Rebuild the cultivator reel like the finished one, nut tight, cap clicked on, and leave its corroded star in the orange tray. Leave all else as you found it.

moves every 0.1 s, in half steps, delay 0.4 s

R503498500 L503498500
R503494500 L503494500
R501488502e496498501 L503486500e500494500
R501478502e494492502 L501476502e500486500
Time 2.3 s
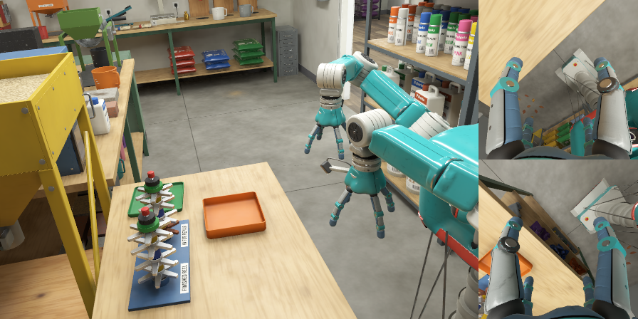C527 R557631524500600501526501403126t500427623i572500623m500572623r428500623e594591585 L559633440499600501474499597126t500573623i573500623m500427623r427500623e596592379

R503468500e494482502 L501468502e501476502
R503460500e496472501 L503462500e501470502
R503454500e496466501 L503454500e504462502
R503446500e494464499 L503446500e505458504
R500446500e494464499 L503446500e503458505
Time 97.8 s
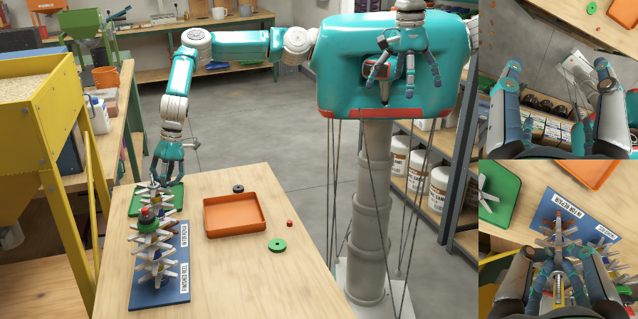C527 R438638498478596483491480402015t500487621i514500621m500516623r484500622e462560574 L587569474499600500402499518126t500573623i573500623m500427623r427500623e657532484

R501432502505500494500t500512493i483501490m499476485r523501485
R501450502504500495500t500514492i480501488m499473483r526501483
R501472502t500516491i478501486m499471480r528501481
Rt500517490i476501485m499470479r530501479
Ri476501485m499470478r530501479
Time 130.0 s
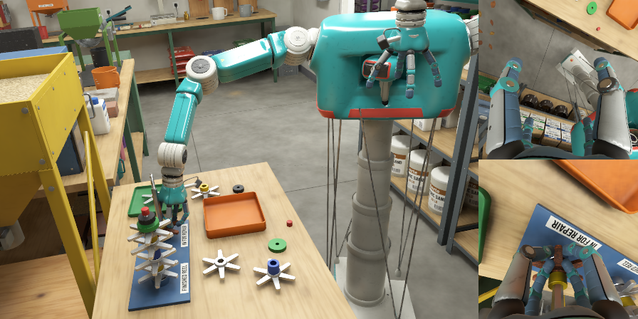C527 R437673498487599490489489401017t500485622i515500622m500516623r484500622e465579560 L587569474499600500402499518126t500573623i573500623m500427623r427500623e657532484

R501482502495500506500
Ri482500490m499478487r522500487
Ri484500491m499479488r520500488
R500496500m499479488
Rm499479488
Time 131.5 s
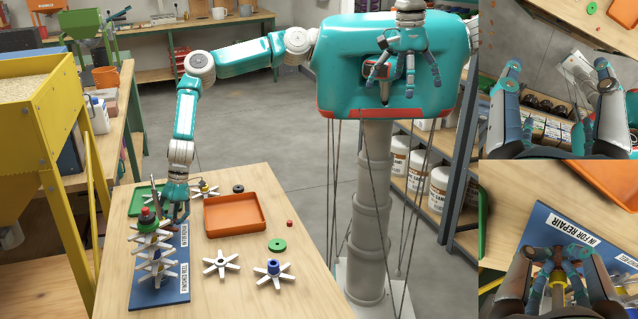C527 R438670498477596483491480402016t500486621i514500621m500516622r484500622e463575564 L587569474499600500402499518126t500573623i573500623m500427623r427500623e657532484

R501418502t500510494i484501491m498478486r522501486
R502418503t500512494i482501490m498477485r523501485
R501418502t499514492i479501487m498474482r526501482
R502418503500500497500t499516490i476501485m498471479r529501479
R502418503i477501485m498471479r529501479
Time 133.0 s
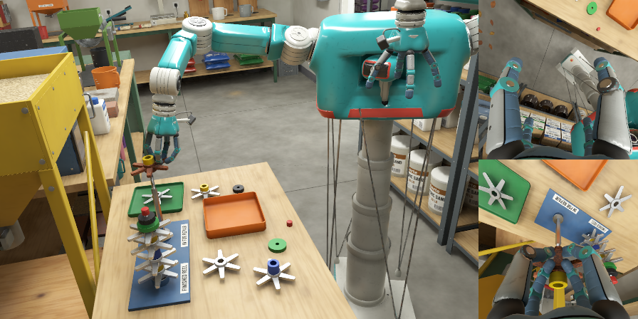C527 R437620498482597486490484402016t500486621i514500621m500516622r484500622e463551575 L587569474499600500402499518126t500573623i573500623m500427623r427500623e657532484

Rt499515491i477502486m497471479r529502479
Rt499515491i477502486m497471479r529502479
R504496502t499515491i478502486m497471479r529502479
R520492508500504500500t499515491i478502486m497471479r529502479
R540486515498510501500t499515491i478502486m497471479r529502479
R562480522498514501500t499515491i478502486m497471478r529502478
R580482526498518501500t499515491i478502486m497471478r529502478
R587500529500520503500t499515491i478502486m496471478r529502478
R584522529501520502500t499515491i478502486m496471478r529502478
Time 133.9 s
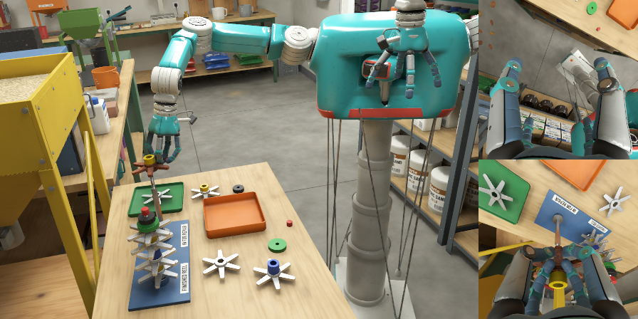C527 R439619498482597487489484402016t500486621i514500621m500516622r484500622e463550575 L587569474499600500402499518126t500573623i573500623m500427623r427500623e657532484

R573548524500522500500t499515491i478502486m496471478r529502478
R566566520498522501500t499515492i478502487m496471479r529502478
R561578520498520501500t499515492i478502487m496471479r529502478
R558584520498520501500t499515492i479502487m496471479r529502478e496534463
R559584517498520501500t499515491i479502487m496471478r529502478
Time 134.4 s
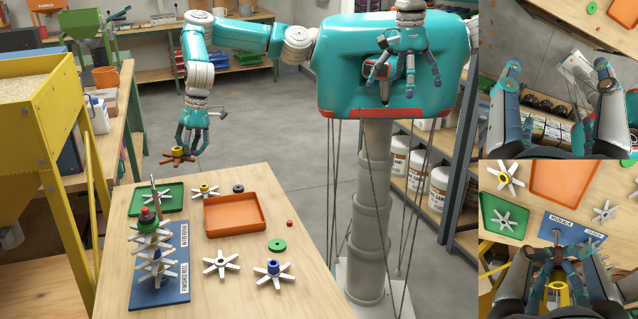C527 R459619505478597489473483405016t500486621i514500621m500516622r484500622e464547581 L587569474499600500402499518126t500573623i573500623m500427623r427500623e657532484

R559582517498520501500t499515491i479502487m496471478r529502478
R556582519501520502500t499515491i479502487m496471478r529502478
R552574517501520502500t499515491i479502487m496471478r529502477
R539556514498516501500t499515491i479502487m496471478r529502477
R527538510498510501500t499514491i479502487m496471478r529502477
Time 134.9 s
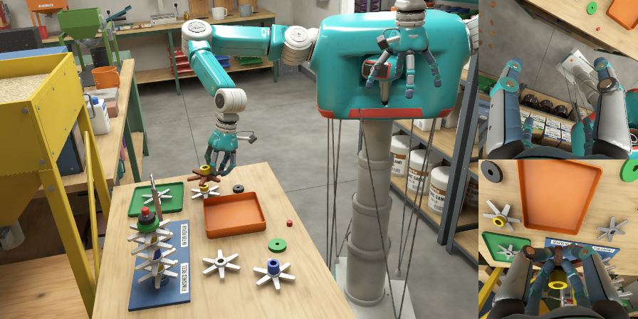C527 R474638510476597492457482411016t500486622i514500622m500516622r484500622e462555573 L587569474499600500402499518126t500573623i573500623m500427623r427500623e657532484

R515518507t499514491i479502487m496471478r529502477
Rt499514491i479502487m496471478r529502477
Rt499514491i479503487m496471478r529502477
Rt499514492i479503488m496471478r530502477
Rt499514492i479503488m496471478r530502477
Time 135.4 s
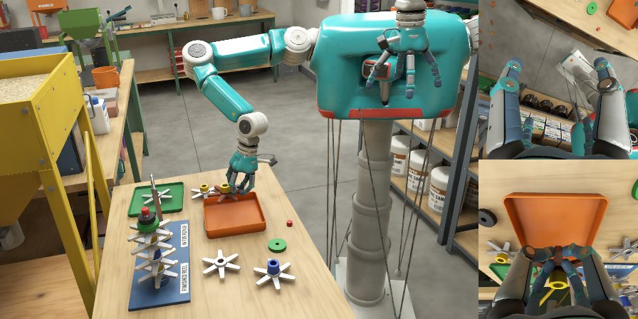C527 R488658514474596496443481420016t500486621i514500622m500516622r484500622e463569565 L587569474499600500402499518126t500573623i573500623m500427623r427500623e657532484

Rt499514492i480503488m496471478r530502477
Rt499514492i480503488m496471478r530502477
Rt499514492i480503488m496471478r530502477
R501500502t499514492i480503488m496471478r530502477
R502514503t499514492i480503488m496471478r530502477
R506532505t499514492i480503488m496470478r530502477
R507548507t499514492i480503488m495470478r530502477
R509556506t499514492i480503488m495470477r530502476
R508556504499500498500t499514492i480503488m495470477r530502476
R505550504t499513493i480503489m495470478r530502477
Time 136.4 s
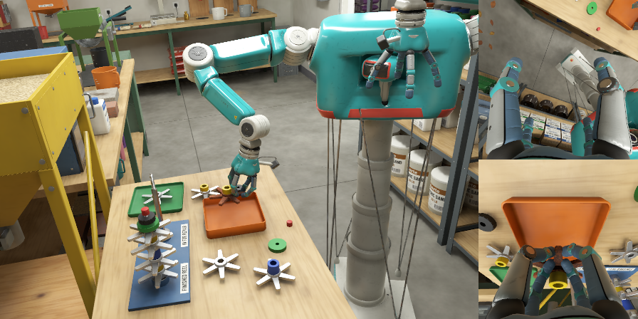C527 R489661514474596496443481420016t500486621i514500622m500516622r484500622e463571564 L587569474499600500402499518126t500573623i573500623m500427623r427500623e657532484

R502538503500500500500t499513493i480503489m495470478r530502477
R501526504t499513493i480503489m495470478r530502477
R501512502t499514492i481503488m495470477r530502476
Rt499510495i485502492m498476485r524502484
Rt500504499i495501498m498491496r509501496
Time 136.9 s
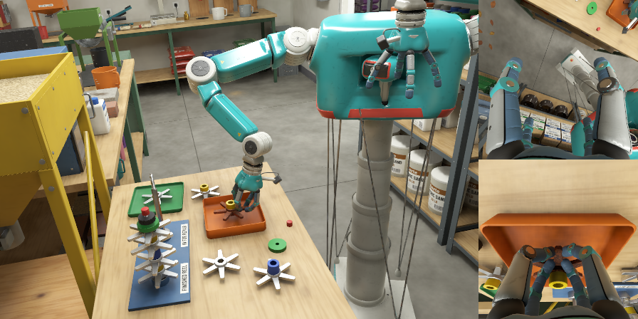C527 R491675515475597496443482420016t500486621i514500622m500516622r484500622e465581561 L587569474499600500402499518126t500573623i573500623m500427623r427500623e657532484

Rt500499500i501500500m500501500r499500500
Rt500498500i502500500m500502500r498500500
Rt500497499i502500499m500503500r496500500
Ri502500499m500503500
Rt500498499
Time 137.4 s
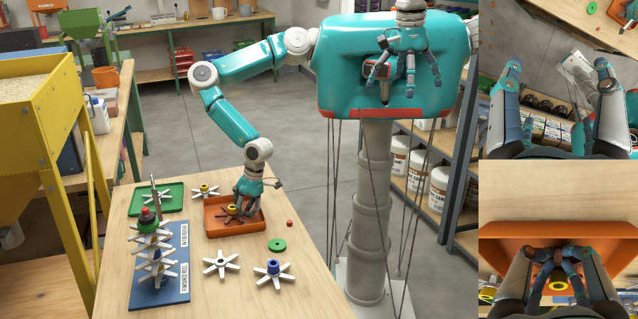C527 R491679516474597496443482420017t500486622i514500622m500516622r484500622e465583561 L587569474499600500402499518126t500573623i573500623m500427623r427500623e657532484

Rt500499500i502500500m500503500r498500500
Rr497500501
hold
Rm500503501
hold
Rr497500501
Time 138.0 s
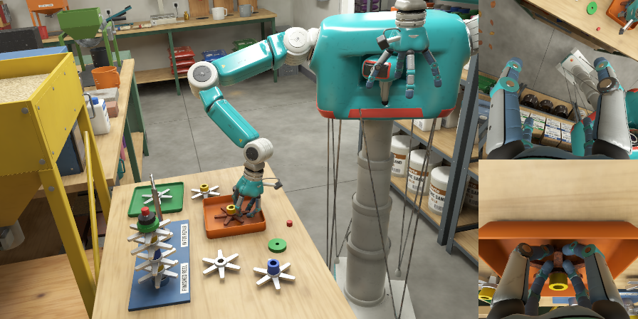C527 R491679516474597496443482420024t500481622i519500622m500519622r481500621e465583561 L587569474499600500402499518126t500573623i573500623m500427623r427500623e657532484

R500496500t500498501i503500501m500505502r494500502
R507490503t500496501i504500501m500506502r493500502
R514478502t500496501m500506502r492500502
R517462503m500502501r497500501
R511450502500502497500t500495501i505500501m500503500r498500500
R496450501501510492500t500494500i506500500m500503499e490456510
R482456498501518487500i505500500
R468466496500524483500t500498500r499500500
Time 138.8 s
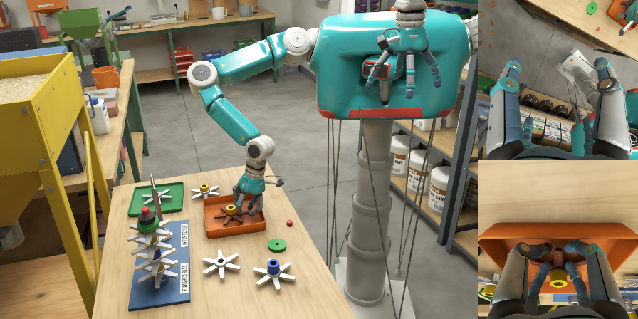C527 R493676516474597497443482420034t500478623i522500623m500525624r473500624e465583561 L587569474499600500402499518126t500573623i573500623m500427623r427500623e657532484

R460476496499528478500
R460482496498528477500
R462484495498526480500
R470486496498520484500
R479490498497514490500
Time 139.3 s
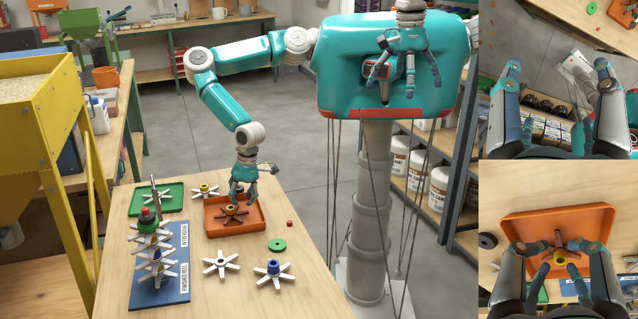C527 R489666515485599500430489429043t500472623i528500623m500528623r472500623e463573564 L587569474499600500402499518126t500573623i573500623m500427623r427500623e657532484

R488494501498508494500
hold
hold
hold
hold
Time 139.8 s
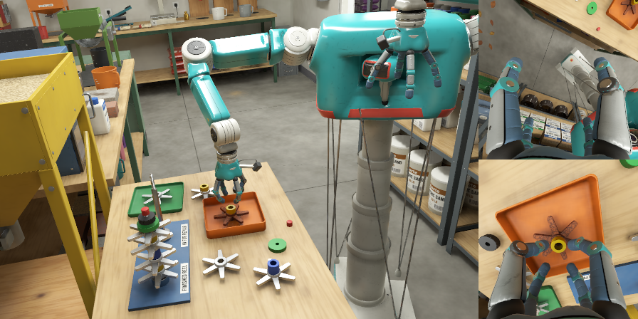C527 R481663514499600500417500444043t500472623i528500623m500528623r472500623e462567570 L587569474499600500402499518126t500573623i573500623m500427623r427500623e657532484

R501512502
R500526500
R500538500
R498542501
R498538501
R498526501
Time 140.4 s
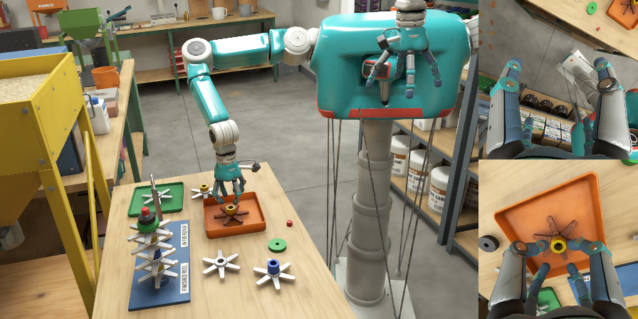C527 R481665514500600500417500445043t500472623i528500623m500528623r472500623e462567570 L587569474499600500402499518126t500573623i573500623m500427623r427500623e657532484

R500512503
hold
hold
Rt500504500i496500500m500496500r505500500
Rt500505500m500495500r506500500
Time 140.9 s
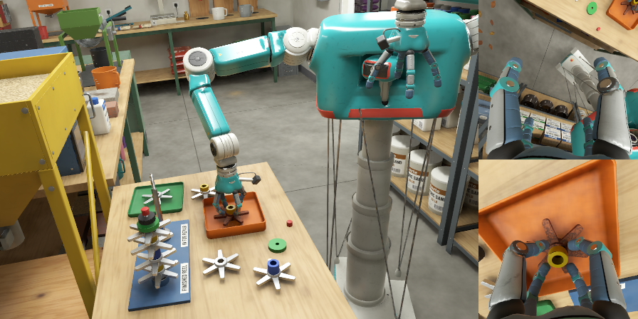C527 R480674514500600500417500445043t500472623i528500623m500528623r472500623e462574568 L587569474499600500402499518126t500573623i573500623m500427623r427500623e657532484

Rt500505500i496500500r506500500
Rt500505500i495500500m500495500r506500500
Rt500505500m500495500r506500500
Rt500505500i495500500m500495500r506500499
Rt500505500i495500500m500495500r506500499
Rt500501500i495500500m500499500r504500499
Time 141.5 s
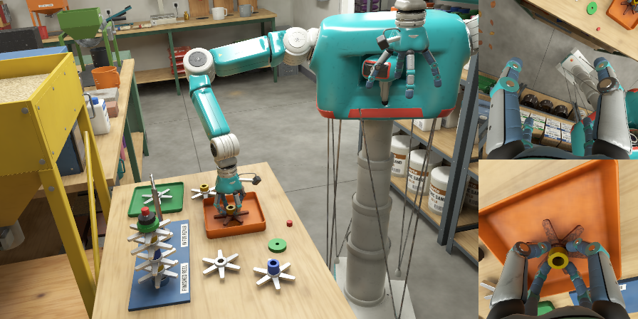C527 R481674514500600500417500445034t500477623i525500623m500524623r477500624e463574567 L587569474499600500402499518126t500573623i573500623m500427623r427500623e657532484

Rt500503498i496500498m500495498r506500498
Rt500507496i491500495m500489495r511500495
Rt500510495i487500493m500485493r515500492
Rm500486494
Ri488500495m500487494r514500493
